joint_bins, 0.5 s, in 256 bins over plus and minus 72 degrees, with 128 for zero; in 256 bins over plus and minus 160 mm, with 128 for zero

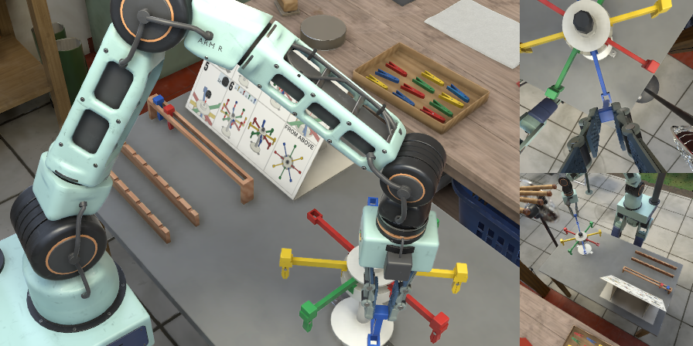R joints 5 25 -46 104 21 60 -108, 376 -303 273, -1 0 -100, 76 -66 -1, 20. Torso joints 393. Base. Camera -121 -688 1152, 41 57 -71, 82 -58 0

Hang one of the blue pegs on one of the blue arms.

132 133 133 132 133 119 124 0 128 128 128 128
